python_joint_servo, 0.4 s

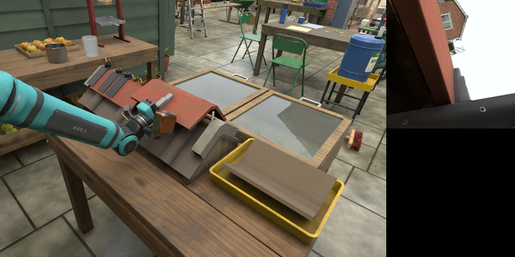R joints -2 6 126 8 -64 85, 815 4 208, 93 -8 36, -36 2 93, 12. Base. Camera 216 -544 618, 68 49 -55, 62 -78 6
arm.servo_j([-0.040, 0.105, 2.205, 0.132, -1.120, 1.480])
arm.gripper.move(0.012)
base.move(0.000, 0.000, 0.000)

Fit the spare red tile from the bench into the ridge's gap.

arm.servo_j([-0.039, 0.140, 2.219, 0.125, -1.200, 1.485])
arm.gripper.move(0.000)
